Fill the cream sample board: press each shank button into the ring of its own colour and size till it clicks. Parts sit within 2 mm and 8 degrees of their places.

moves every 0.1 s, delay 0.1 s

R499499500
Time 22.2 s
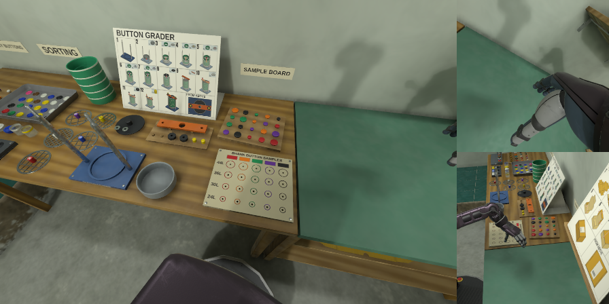C553 R622576309500600500556500583080t513490603i518589604m503590605r489590602l476588586e614539222 E534553

R499496500
R498489500e500491499
R498481500e500482499
R498475500e500477499
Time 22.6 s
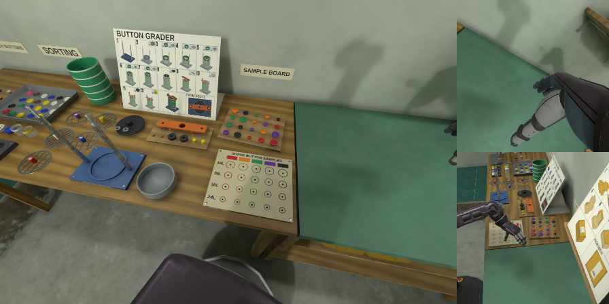C553 R622575309500600500556500583080t513490603i518589604m503590605r489590602l476588586e614539222 E534553

R498475500e500477500
R499478500e500479499
R499486500e501484499
hold
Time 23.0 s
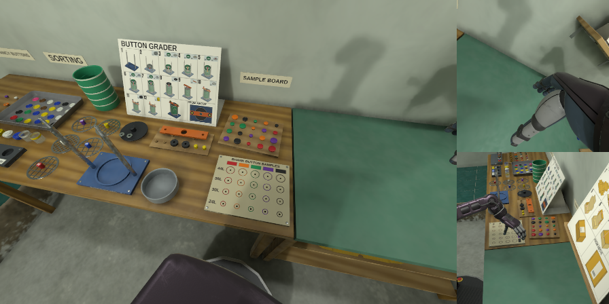C553 R622576309500600500556500583080t513490603i518589604m503590605r489590602l476588586e614539222 E534553

hold
hold
hold
hold
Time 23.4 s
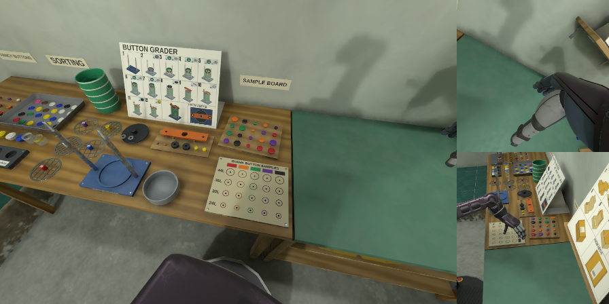C553 R622577309500600500556500583080t513490603i518589604m503590605r489590602l476588586e614540222 E534553

B500501501
B499506509
B498516523
B497527539
B496537552
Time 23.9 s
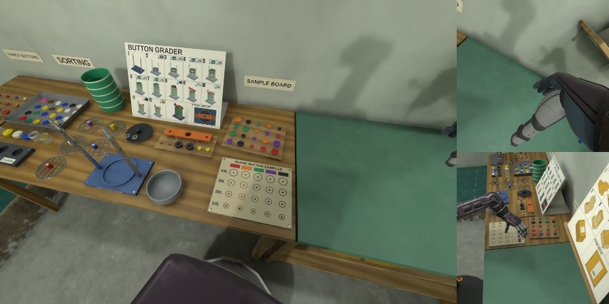C553 R622577309499600500556500583080t513490603i518589604m503590605r489590602l476588586e611540226 E534553

R496499502 B494544563
B493549569
B492551572
B493550571
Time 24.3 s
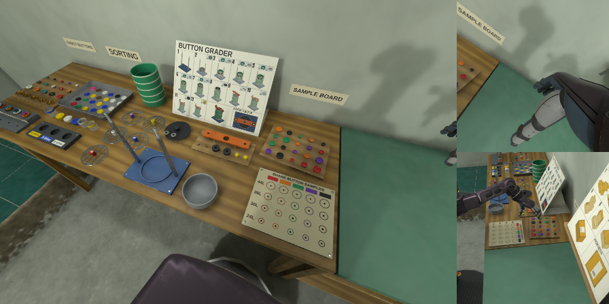C553 R622577309500600500556500583080t513490603i518589604m503590605r489590602l476588586e613540222 E534553

B493546567
B494542561
B495534549
B497524535
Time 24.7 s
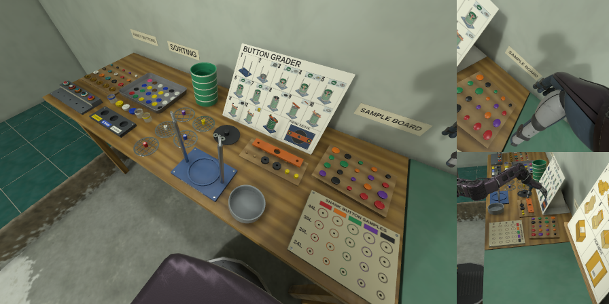C553 R622577308500600500556500583080t513490603i518589604m503590605r489590602l476588586e614540221 E534553

B499514520
hold
hold
hold
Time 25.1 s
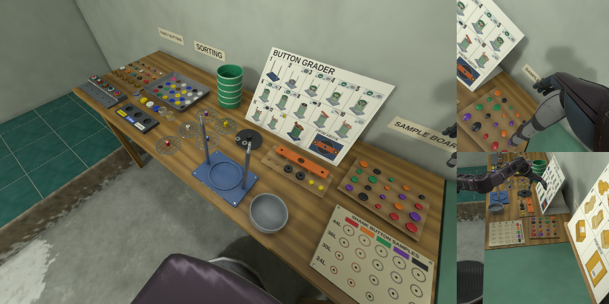C553 R623577308500600500556500583080t513490603i518589604m503590605r489590602l476588586e615540221 E534553

hold
hold
E499500
E485499
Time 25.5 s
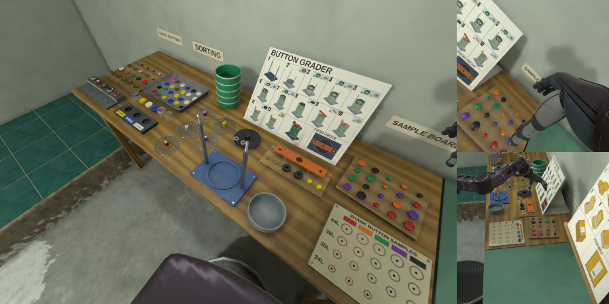C553 R622577309500600500556500583080t513490603i518589604m503590605r489590602l476588586e614540222 E534553

R500500499 E458499
E424497
E393496
E372496
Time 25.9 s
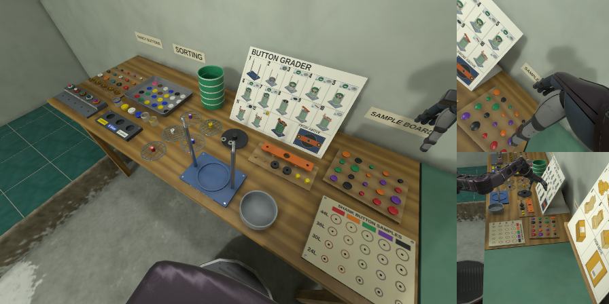C553 R610577324500600500544500590080t513490603i518589604m503590605r489590602l476588586e614540237 E526553

E364496
E371496
E394496
E428497
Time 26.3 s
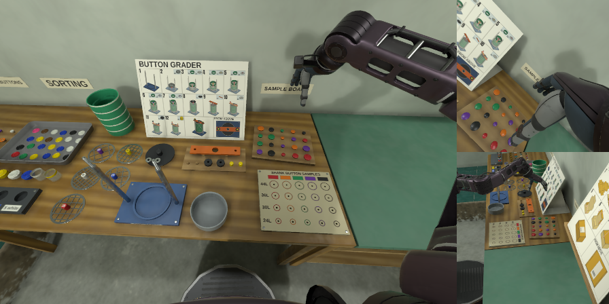C552 R544577366500600500491500600080t513490603i518589604m503590605r489590602l476588586e593540294 E494552

hold
hold
hold
hold
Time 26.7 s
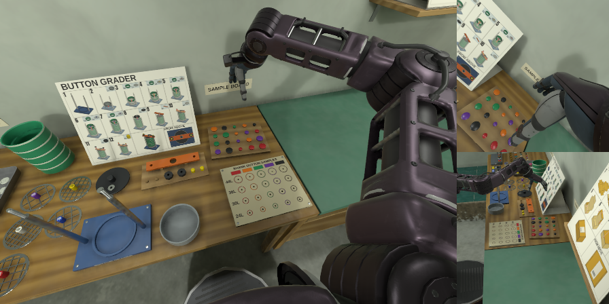C551 R509578372500600500467500594080t513490603i518589604m503590605r489590602l476588586e574540314 E480551

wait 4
Ri501500500r500491501l500498501
Rm501500500r500464495l502480506
Ri502500500m502500500r502446473l505455497
Rr502455456l506448474
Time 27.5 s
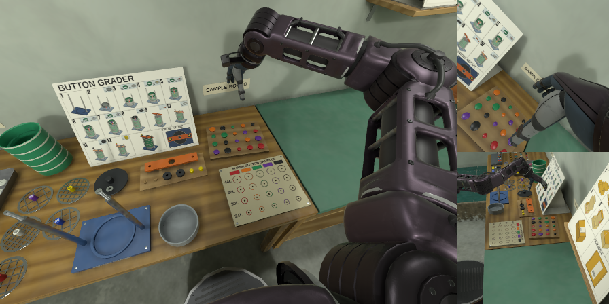C551 R509578372500600500466500594080t513490603i518589604m503590605r489578603l477583588e574540314 E480551

Rl504465460
hold
Rl500499486
Rt500501500i500499500m500499500r500501495l500501495
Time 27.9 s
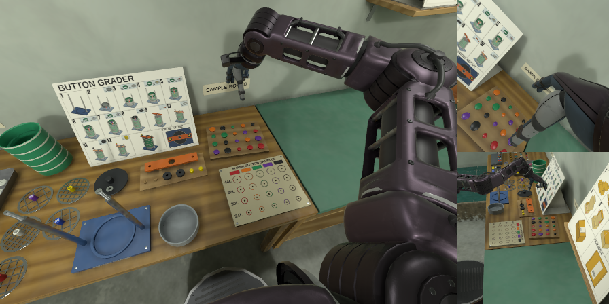C551 R509578372500600500466500594080t513489603i520589604m505590605r491533560l482532555e574540314 E480551

R503503503500502500500t500512501i500485501m500488500
R509510511500504500500
R516521521500507500500t500515501i500487500m500488500r500500499
R522531528500510500500t500512500i500489500m500488500
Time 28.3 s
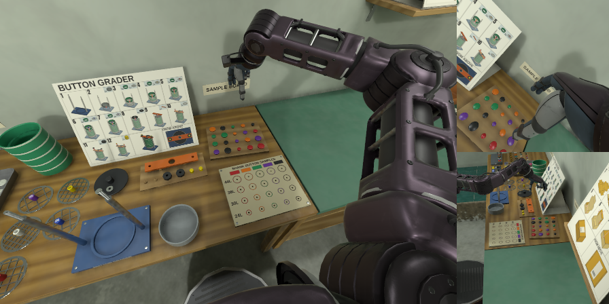C551 R511580375500600500469500595065t513500604i520575605m505579605r491534555l482533550e574542315 E480551

R525537532500512500500t500513500i500488500m500488500
R526540533501513500500t500513500i500488500m500488500
R524542531501513499500t500511500i500495500m500489500
R523544528501512499500t500503500i500495500m500495500
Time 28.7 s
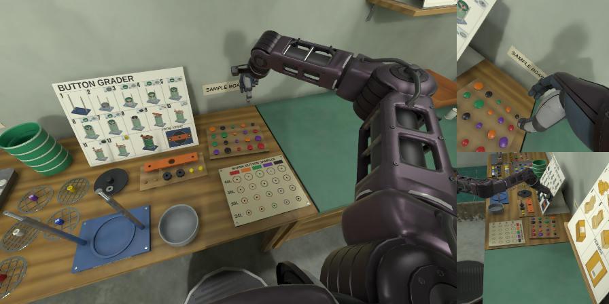C551 R521595388499600499485500599037t513515605i520562605m505566605r491534555l482533550e571550316 E480551

R520547525501512500500t500503500m500495500e484519508
R519550523501513500500t500503499m500498499
R514552519501513500500t501515497i499493499m500492498r500500498l501500498
R510554514500513499500t500505499i500497499m500497499r500500499l501500500
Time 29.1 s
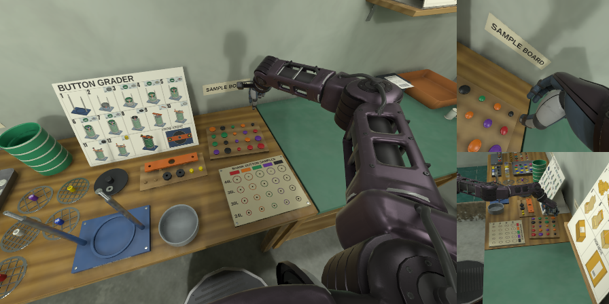C551 R529614398500600499502501600027t513519604i520559605m505560605r491534555l482533550e564558319 E480551

R506547508501510499500t500498501i500501500m500501501r500500501
R503534503501505500500m500503501r500500501l500500501
R501518500
hold
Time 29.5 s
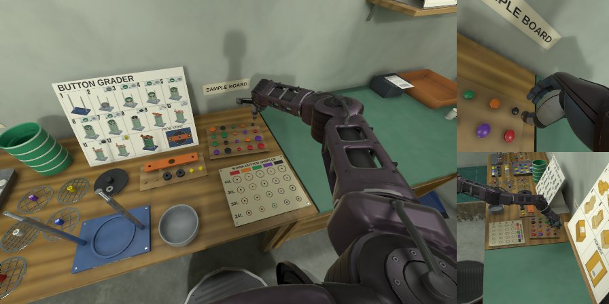C551 R531630401500600500512500599025t513521605i520558605m505559605r491534556l482533550e558566320 E480551

Rt500499500
hold
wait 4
R499498498
hold
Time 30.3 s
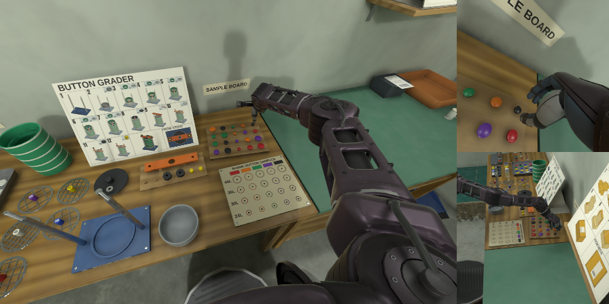C551 R531631401500600500512500599026t513520605i520559605m505559605r491534555l482533550e558567320 E480551

hold
hold
R498508498
R496516498
R496518498
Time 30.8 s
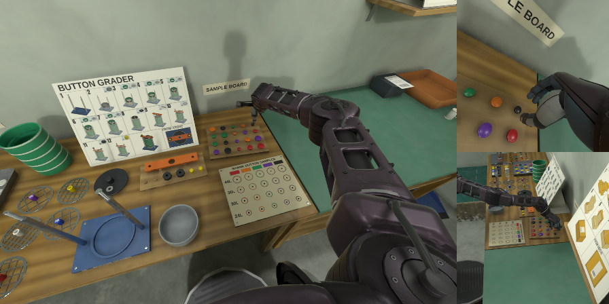C551 R531632401500600500512500599026t513520605i520559605m505559605r491534555l482533550e557567320 E480551

R498513499
R499510498
R500508498
R500505499
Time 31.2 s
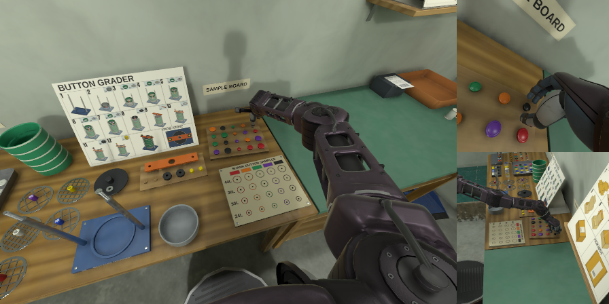C551 R530639401500600500512500599026t513520605i520559605m505559605r491534555l482533550e554571320 E480551

hold
hold
hold
R499500498
R500501499
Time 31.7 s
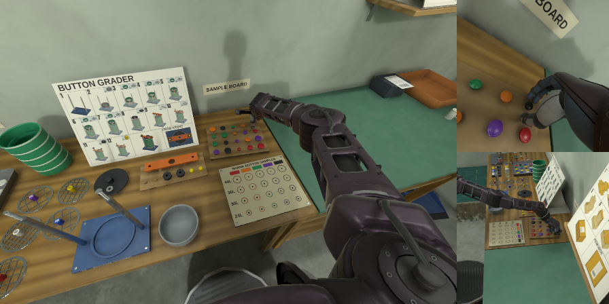C551 R530640401500600500512500599026t513520605i520559605m505559605r491534555l482533550e554572320 E480551

R500501499
hold
hold
R500499500t500506500i500495500m500495500
R501498501
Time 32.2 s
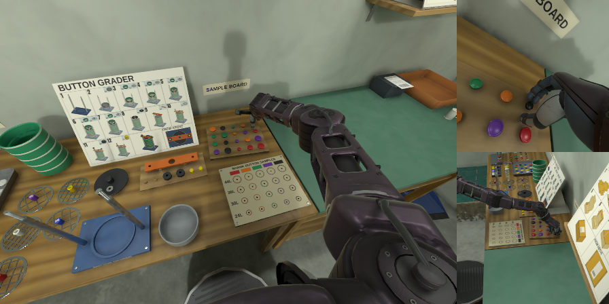C551 R530640401500600500512500599027t513519605i520559605m505559605r491534555l482533550e553572320 E480551

Ri500495500
R500500499t500505500i500495500m500495500
Rt500505500i500495500m500495500
Rt500505500i500495500m500495500
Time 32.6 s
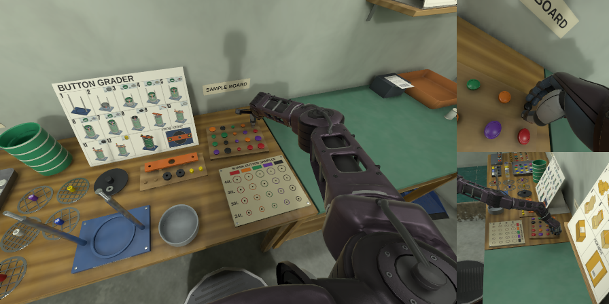C551 R531640401500600500512500599015t513525605i520553605m505554605r491534555l482533550e553572320 E480551

Rt500506500i500495500m500495500
Rt500502499i500499499m500499499
Rt500507498i499497499m500498499r500500499l500500499
Rt500509496i499497498m500497498r500500497l500500498
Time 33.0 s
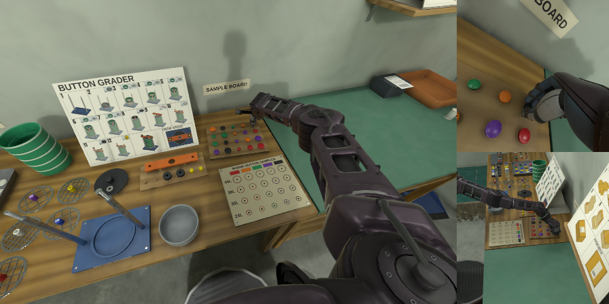C551 R531640401500600500512500599010t513527605i520550606m505550605r491534555l482533550e553572320 E480551

Rt500510497i499496499l501500498
R500497499l501500498
R500491499t501508498m500496499r500500498l501500498
R501486496i499495498r500500498
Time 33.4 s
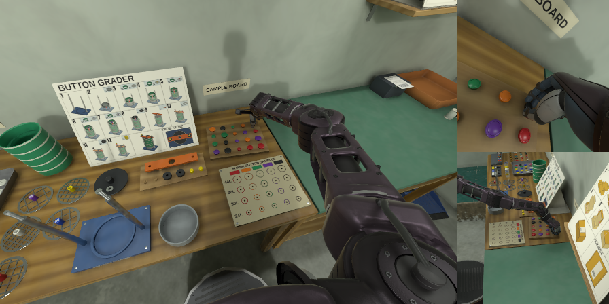C551 R531640401500600500512500599008t513529604i520550605m505550605r492534553l482533548e553572320 E480551

R502483490500498500500e520485499
R507485477500495500500r500500498l500500498e536482494
R513488461500491500500
R517492450500488500500
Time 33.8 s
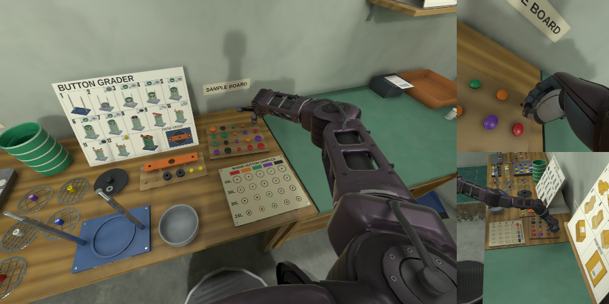C551 R532634398500600500509500600008t513529605i519550605m506550606r492534551l482533546e562567319 E480551

R519495445500487500500
R518497445499486500500i500496499r500501499l500501499
R517499445499487500500
R517500446499487500500
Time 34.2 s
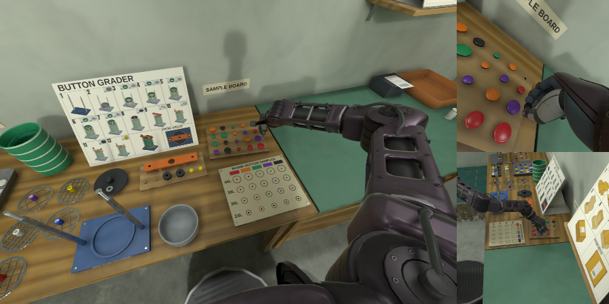C551 R539632378500600501493499600008t513529605i520550605m506549606r492534550l482533545e583563309 E480551

R518500445499487500500
R519499446499486500500m499496498r500501499
R518500445500486500500
R518500445500487500500
